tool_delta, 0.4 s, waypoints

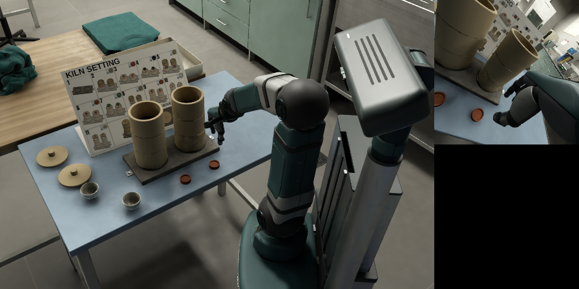R -2 879 1035, 0 100 0, -36 0 93, 26, tips 15 18 124, 15 76 125, 6 44 74. Base. Camera 1006, 0 66 75, 100 0 0

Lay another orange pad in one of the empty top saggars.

R510494568500500497501t500499500i500500500m500500501
